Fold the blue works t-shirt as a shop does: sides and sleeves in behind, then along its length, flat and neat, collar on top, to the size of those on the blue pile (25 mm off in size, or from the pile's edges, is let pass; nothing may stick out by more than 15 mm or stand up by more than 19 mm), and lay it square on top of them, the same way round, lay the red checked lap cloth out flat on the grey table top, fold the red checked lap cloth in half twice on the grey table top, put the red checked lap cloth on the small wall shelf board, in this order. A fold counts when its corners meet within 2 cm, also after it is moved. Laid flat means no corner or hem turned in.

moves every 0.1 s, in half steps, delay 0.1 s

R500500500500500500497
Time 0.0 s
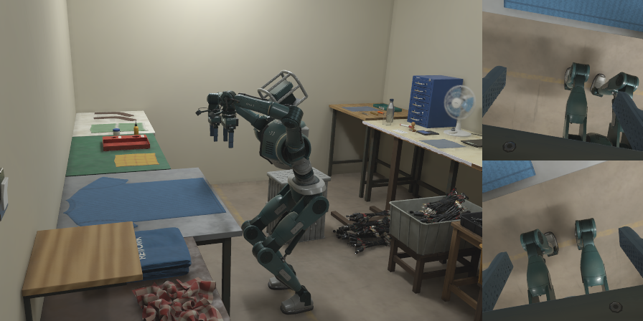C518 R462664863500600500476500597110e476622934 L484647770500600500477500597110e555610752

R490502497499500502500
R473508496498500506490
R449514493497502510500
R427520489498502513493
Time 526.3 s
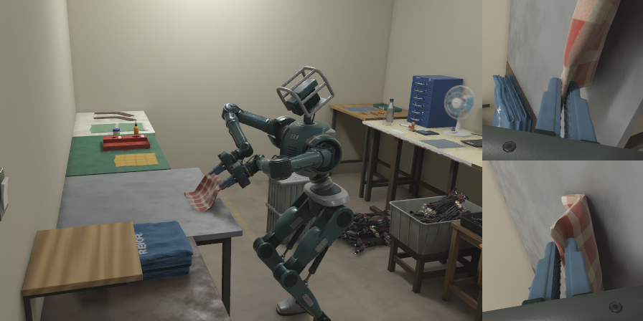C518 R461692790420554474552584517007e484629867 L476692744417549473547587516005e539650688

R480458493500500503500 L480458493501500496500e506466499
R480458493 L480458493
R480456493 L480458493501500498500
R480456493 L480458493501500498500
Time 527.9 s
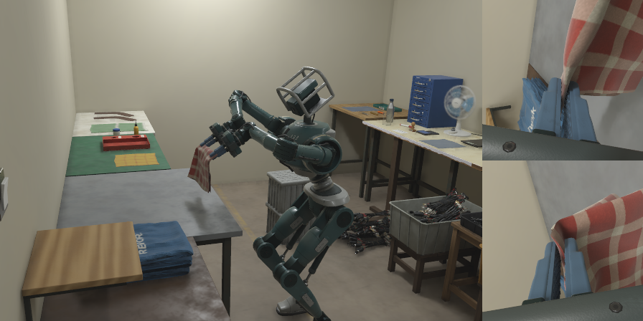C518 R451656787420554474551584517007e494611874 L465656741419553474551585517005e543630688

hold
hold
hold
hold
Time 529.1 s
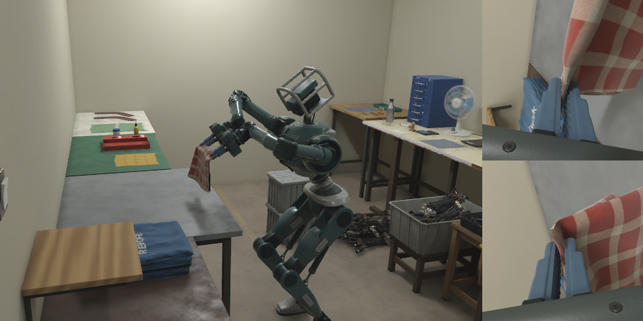C518 R451656787420554474551584517007e494611874 L466656741420554474551584517005e543629689

hold
hold
hold
hold
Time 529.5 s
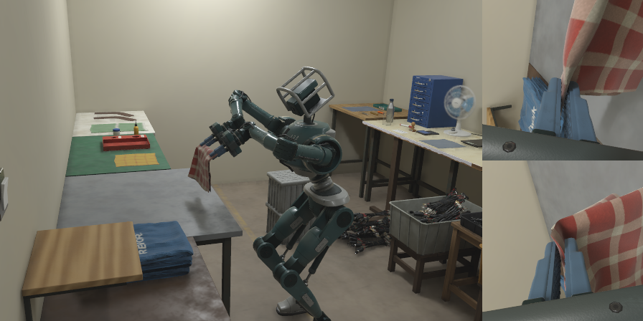C518 R451656787420554474551584517007e494611874 L466656741420554474551584517005e543629689

hold
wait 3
R500498500
R500492500e500490500 L500492500e500488500
R500482500e500480500 L500482500e500476500
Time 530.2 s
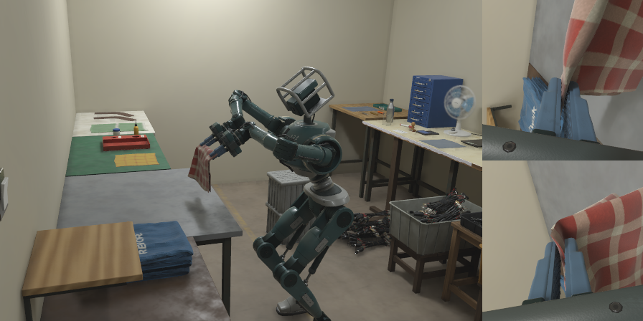C518 R451655787420554474551584517007e494611874 L466655741420554474551584517005e543629689

R500470500e500468500 L502470501e500468500
R500462500e500462500 L500460503e499462502
R500452500e502456501 L499450502e499456502
R500448500e503456502 L500450500e502454501
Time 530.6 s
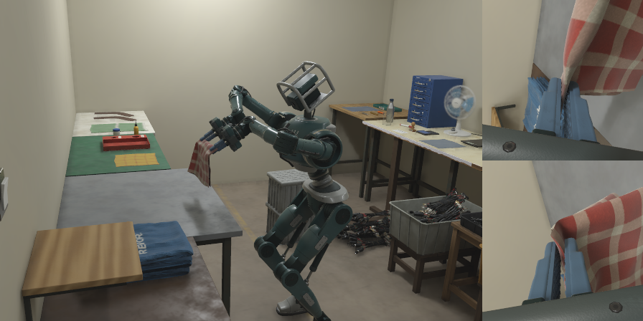C518 R451648787420554474551584517007e494605874 L465648741420554474551584517005e543623689

R500454500e502458501 L501456498e503458500
R500458500e500460500 L500458500e500460500
R500460500e500460500 L500460500e500460500
R500462500e500460500 L500462500e500460500
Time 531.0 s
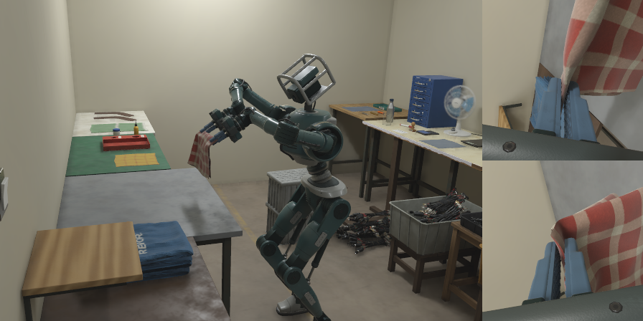C518 R451638787420554474551584517007e494596874 L465638741420554474551584517005e543613689

R500462500e500460500 L500462500e500460500
R500460500e500460500 L500458500e500460500
R500460500e500460500 L500460500e500462500
R500460500e500460500 L500462500e500462500
